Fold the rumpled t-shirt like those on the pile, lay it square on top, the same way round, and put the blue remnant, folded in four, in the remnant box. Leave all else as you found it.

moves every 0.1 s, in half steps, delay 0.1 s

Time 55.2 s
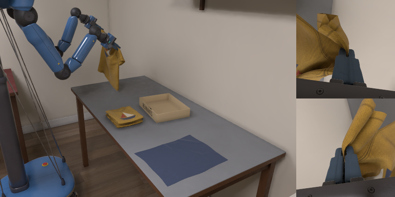C523 R451588695557556560444580479007e374611622 L412570757571557542549418530003e334604713

R500442493482512487500 L489504510
R499442494481512488500 L491504511502500501500
R499444494481510488500 L491506511
R499448494486510489500 L492504509
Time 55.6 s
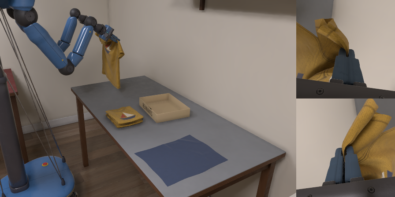C523 R451576693567557547449582472007e378606631 L410571760570557542549418529003e332605713

R498468496493506493500 L496502507
hold
L499498497
R501500498
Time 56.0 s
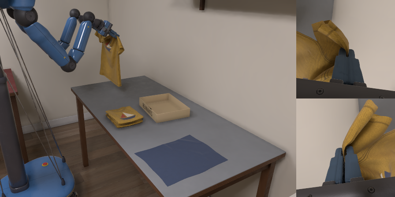C523 R450571693570557543451582471007e379604634 L410571761570557542549418529003e331605714

hold
hold
R499498502
hold
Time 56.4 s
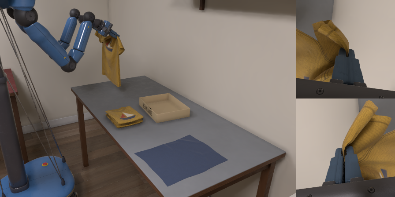C523 R450571693570557543451582471007e379604634 L410571760570557542549418529003e331605714

hold
hold
hold
hold
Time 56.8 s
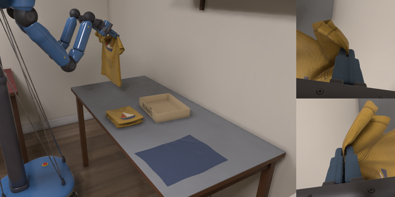C523 R450571693570557543451582471007e379604634 L410571760570557542549418529003e331605714

hold
hold
hold
hold
